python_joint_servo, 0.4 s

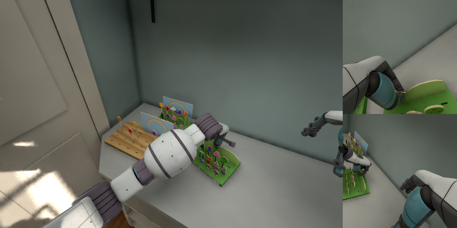R joints 15 90 9 133 67 -67 48, 546 -391 323, 0 0 -100, 100 0 0, 119, tips 21 -14 152, 30 130 154, 6 130 155. L joints 60 10 -50 93 19 -72 27, 747 -153 85, 9 -6 -99, -88 46 -11, 0, tips 21 -47 153, 25 -66 155, 9 -56 79. Torso joints 502. Base. Head 7 37. Camera 186 11 685, 79 10 -61, 13 -99 0
right.servo_j([0.269, 1.575, 0.165, 2.329, 1.167, -1.174, 0.843])
right.gripper.move(0.119)
right.move_thumb(0.021, -0.014, 0.152)
right.move_index(0.030, 0.130, 0.154)
right.move_middle(0.006, 0.130, 0.155)
left.servo_j([1.044, 0.168, -0.871, 1.630, 0.333, -1.255, 0.471])
left.gripper.move(0.000)
left.move_thumb(0.021, -0.047, 0.153)
left.move_index(0.025, -0.066, 0.155)
left.move_middle(0.009, -0.056, 0.079)
torso.move(0.502)
base.move(0.000, 0.000, 0.000)
head.move(0.127, 0.652)

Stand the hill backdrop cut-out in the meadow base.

right.servo_j([0.270, 1.574, 0.166, 2.329, 1.168, -1.175, 0.842])
left.servo_j([1.043, 0.168, -0.871, 1.629, 0.332, -1.254, 0.470])
left.move_thumb(0.021, -0.042, 0.153)
left.move_index(0.024, -0.071, 0.155)
